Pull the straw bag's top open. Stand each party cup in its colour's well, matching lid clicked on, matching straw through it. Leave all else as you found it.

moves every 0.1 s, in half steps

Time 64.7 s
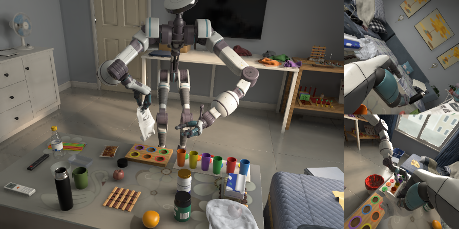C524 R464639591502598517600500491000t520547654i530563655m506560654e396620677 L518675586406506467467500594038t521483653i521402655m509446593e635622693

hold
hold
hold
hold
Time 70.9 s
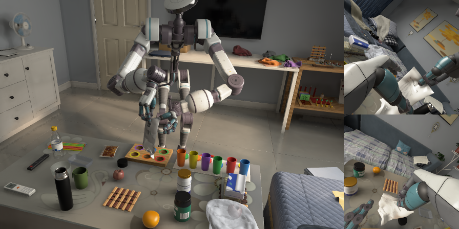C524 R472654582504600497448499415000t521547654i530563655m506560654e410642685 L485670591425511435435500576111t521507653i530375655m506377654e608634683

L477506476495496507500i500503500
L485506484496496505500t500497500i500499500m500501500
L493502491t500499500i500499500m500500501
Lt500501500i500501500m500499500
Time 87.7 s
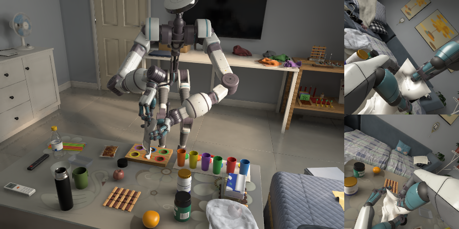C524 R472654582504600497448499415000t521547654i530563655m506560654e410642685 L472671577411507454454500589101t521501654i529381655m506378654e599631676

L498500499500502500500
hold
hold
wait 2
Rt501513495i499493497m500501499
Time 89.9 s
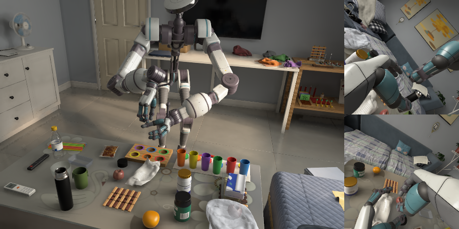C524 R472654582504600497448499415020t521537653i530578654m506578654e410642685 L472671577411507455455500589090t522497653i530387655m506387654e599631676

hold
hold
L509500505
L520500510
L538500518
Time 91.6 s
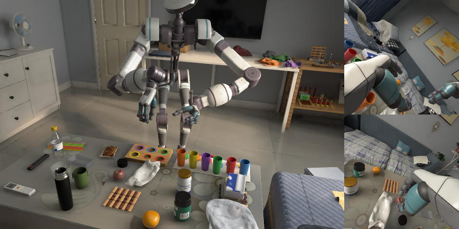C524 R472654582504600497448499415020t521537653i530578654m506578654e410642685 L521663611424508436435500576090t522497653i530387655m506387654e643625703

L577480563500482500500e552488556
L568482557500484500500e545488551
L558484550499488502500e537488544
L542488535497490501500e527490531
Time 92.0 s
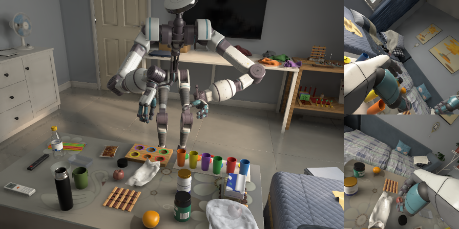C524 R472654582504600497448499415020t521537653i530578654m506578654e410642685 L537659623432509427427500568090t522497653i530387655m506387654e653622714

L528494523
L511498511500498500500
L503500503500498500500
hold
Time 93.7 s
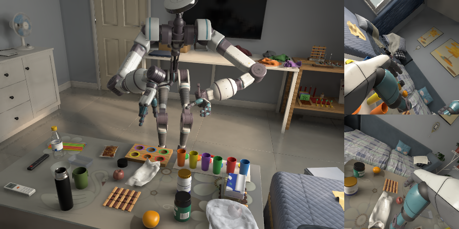C524 R472655582504600497448499415079t522492653i522627653m508554593e410642685 L540658627434508425425500566090t522497653i530387655m506387654e655621717

R502530505t500511500i500491501
R502542505500498500500t500511500i500490501
R504554508501498503500t500511500i500490500
R504560508t500511500i500489500
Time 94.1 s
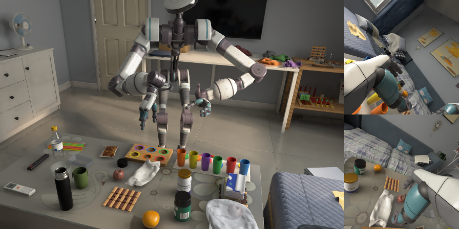C524 R472663583503600497449499414059t522506653i522615655m508554593e410645689 L540658627434508425425500566090t522497653i530387655m506387654e655621717

R505564508t500511500i500489500e497518520
R504564508502498501500t500511500i500489500
R503564510t500510500i500489500
R505562508499498502500t500509500i500489500
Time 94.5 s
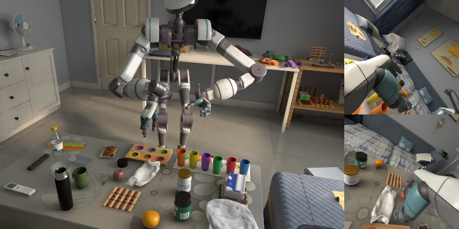C524 R473677584502600499450500414038t522519653i522601655m508554593e410649693 L540658626434508425425500566090t522497653i530387655m506387654e655621717

R505564510499498502500t500501500i500494500
R504564508t500505499i500492499m500500498
R503566510502498501500t500498500i500499500m500500499e500514517
R503564510t500502500i500497500m500500501e499510515
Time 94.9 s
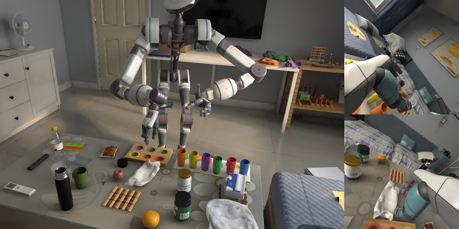C524 R474691587501600499451500413029t522524653i522592654m508554592e411653697 L540658627434508425425500566090t522497653i530387655m506387654e655621717

R504562508t500505500i500494500m500500501
R505562508499498502500t501518497i502482497m500500497
R504558508t500501500i500499500m500501500
R502548507500498500500i499505501m500500501
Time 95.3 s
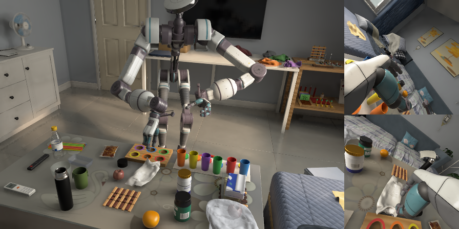C524 R475704588500600499452500412014t522534652i523581653m509554591e412656700 L540658626434508425425500566090t522497653i530387655m506387654e655621717

R502534505
R503522503
R502510501500500500500
hold
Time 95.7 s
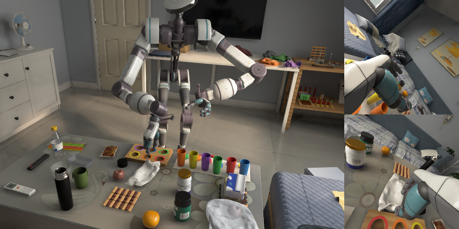C524 R475709589500600500452500412026t522525653i522590655m509554593e413658702 L540658626434508425425500566090t522497653i530387655m506387654e655621717

hold
hold
R496512499504498500500
R493528497508496496500e495494496
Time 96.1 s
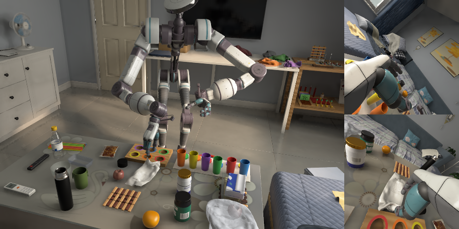C524 R475711589501600502453502412026t522525653i522590655m509554593e413658702 L540658627434508425425500566090t522497653i530387655m506387654e655621717

R487544495513492494500
R483554494515490493500
R487552495514492492500
R494546498508496495500
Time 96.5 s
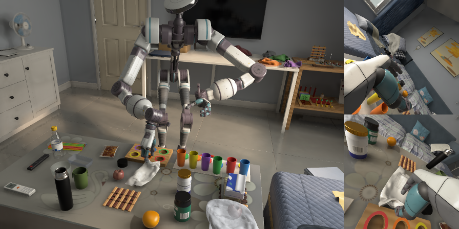C524 R472722588505599512459513410026t522525653i522590655m509554593e413657701 L540658626434508425425500566090t522497653i530387655m506387654e655621717

R499538502
R500534504
R499526504
R499516502
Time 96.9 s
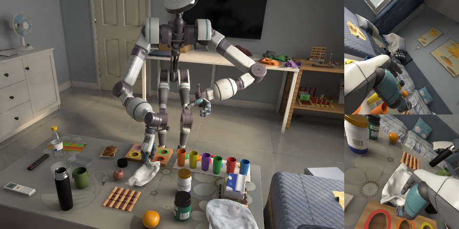C524 R472728589505599513459514410026t522525653i522590655m509554593e415658702 L540658627434508425425500566090t522497653i530387655m506387654e655621717

R499508502
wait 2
Rt500502500i501498500
Rt500505500i501494500
Rt500505500
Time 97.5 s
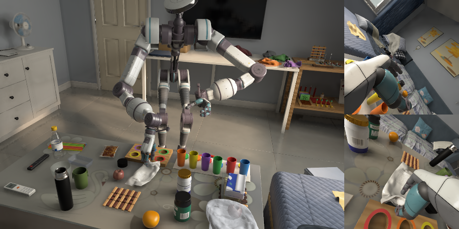C524 R472729589505599513459514410024t522527653i523588655m509554593e415659702 L540658626434508425425500566090t522497653i530387655m506387654e655621717

Rt500504500i500495500
Rt499504500i500495500
Ri500495500
Rt500503500i501495500
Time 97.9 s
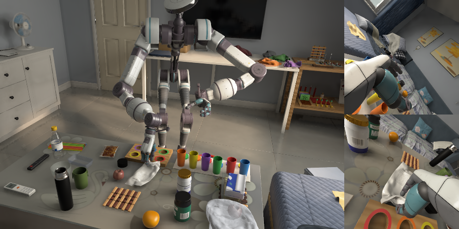C524 R472729589505599513459514410015t521532653i523582655m509554593e415659702 L540658626434508425425500566090t522497653i530387655m506387654e655621717

Rt500504500i500495500
Rt500504500i500495500
Rt500504500i500495500
Rt500504500i501494500
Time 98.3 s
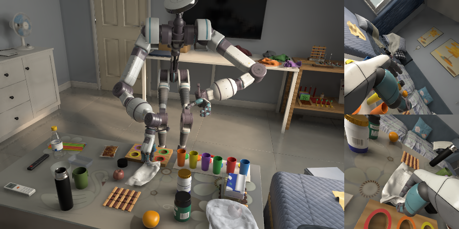C524 R472729589505599513459514410008t521536653i524576655m509554593e415659702 L540658626434508425425500566090t522497653i530387655m506387654e655621717

Rt500504500i501494500
Rt500504500i501494500
Rt500504500i501494500
Rt500504500i501494500
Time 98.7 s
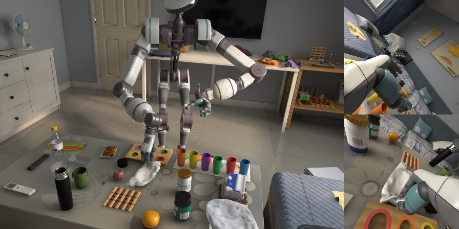C524 R472729589505599513459514410000t522541653i525569655m509554593e415659702 L540658626434508425425500566090t522497653i530387655m506387654e655621717

Rt500504500i501494499
Rt500504500i501494498
Rt500504500
Rt500505500
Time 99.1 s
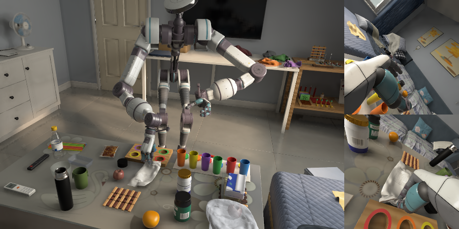C524 R472729589505599513459514410000t521544654i526564655m509554593e415659702 L540658626434508425425500566090t522497653i530387655m506387654e655621717

Rt500506500i500498500
Rt500507500
Rt501509497i501494498m500500499
Rt502523492i503479492m500500496
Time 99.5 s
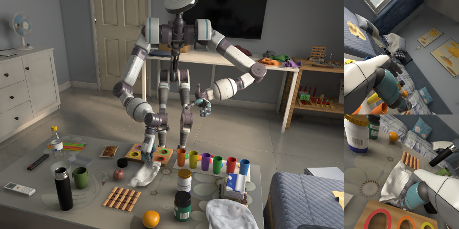C524 R472729589505599513459514410000t521546655i525566655m509554593e415659702 L540658626434508425425500566090t522497653i530387655m506387654e655621717

Rt504535485i506467484
Rt505538483i507464482m500500496
Rm500500496
Rm500500496
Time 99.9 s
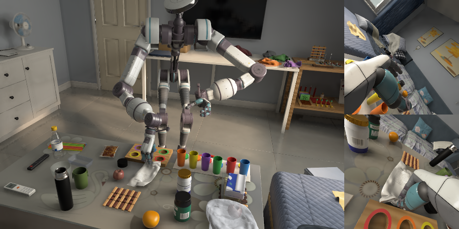C524 R472729589505599513459514410000t521546654i525564655m509554588e415659702 L540658626434508425425500566090t522497653i530387655m506387654e655621717

Rm500500496
Rm500500496
Rm500500496
Rm500500496
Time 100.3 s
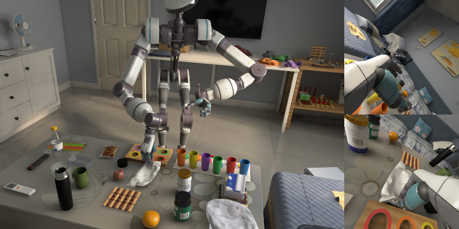C524 R472729589505599513459514410000t521546654i525564655m509555583e415659702 L540658626434508425425500566090t522497653i530387655m506387654e655621717

Rm500500497
Rm500501497
hold
R501494498
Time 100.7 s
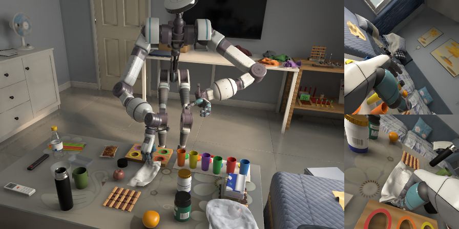C524 R472729589505599513459514410000t521546654i525564655m509555579e415659702 L540658626434508425425500566090t522497653i530387655m506387654e655621717

R500486496
R496474492e488490491
R493464489e485486488
R489448483497498501500e486484486
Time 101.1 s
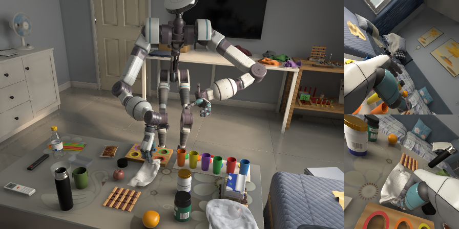C524 R472724588505599512459513410000t521546654i525564655m509556578e413657700 L540658627434508425425500566090t522497653i530387655m506387654e655622717

R489436479496498500500e486482486
R488426474495498502500e483478483
R487422472492498504500e482476480
R486418469492496504500
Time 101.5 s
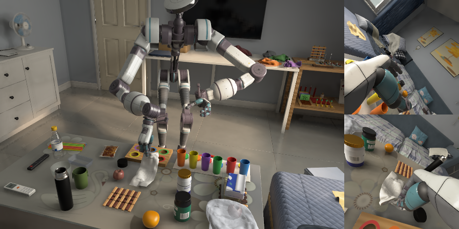C524 R469709582504600508460509409000t521546654i525564655m509556578e410653697 L540658627434508425425500566090t522497653i530387655m506387654e655621717

R485418471492496504500
R488416470492496504500
R486420474492494504500
R490416475495490502500e479466477
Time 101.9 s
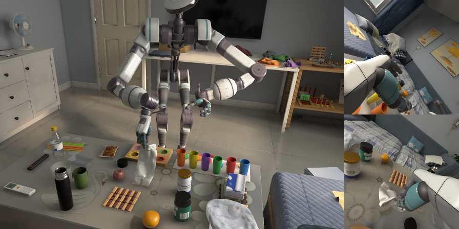C524 R466691576501600502464502407000t521546654i525564655m509556578e407648693 L540658626434508425425500566090t522497653i530387655m506387654e655621717

R495416479496486500500
R501412481497480501500
R502414484500478500500
R504412484500476500500
